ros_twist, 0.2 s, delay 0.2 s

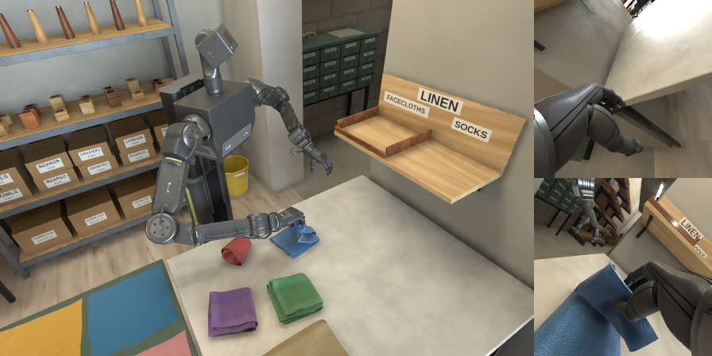R 424 -108 84, 16 44 -88, 32 83 47, 7, tips 13 32 102, 18 52 105, 4 52 105, -10 49 102, -23 50 92. L 359 281 42, 13 1 -99, -99 0 -13, 60, tips 13 -3 105, 18 -76 106, 3 -75 105, -11 -76 102, -23 -77 91. Base. Camera 827 -860 907, -45 67 -58, 86 51 -8

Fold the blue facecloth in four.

right_twist: {linear: {x: 0.000, y: 0.000, z: 0.000}, angular: {x: 0.00, y: 0.00, z: 0.00}}
right_gripper: {position: 0.000}
right_thumb: {thumb_x: 0.000, thumb_y: 0.000, thumb_z: 0.000}
right_index: {index_x: 0.000, index_y: 0.000, index_z: 0.000}
right_middle: {middle_x: 0.000, middle_y: 0.000, middle_z: 0.000}
right_ring: {ring_x: 0.000, ring_y: 0.000, ring_z: 0.000}
right_little: {little_x: 0.000, little_y: 0.000, little_z: 0.000}
left_twist: {linear: {x: 0.000, y: 0.000, z: 0.000}, angular: {x: 0.00, y: 0.00, z: 0.00}}
left_gripper: {position: 0.060}
left_thumb: {thumb_x: 0.000, thumb_y: 0.000, thumb_z: 0.000}
left_index: {index_x: 0.000, index_y: 0.000, index_z: 0.000}
left_middle: {middle_x: 0.000, middle_y: 0.000, middle_z: 0.000}
left_ring: {ring_x: 0.000, ring_y: 0.000, ring_z: 0.000}
left_little: {little_x: 0.000, little_y: 0.000, little_z: 0.000}
cmd_vel: {linear: {x: 0.000, y: 0.000}, angular: {z: 0.00}}
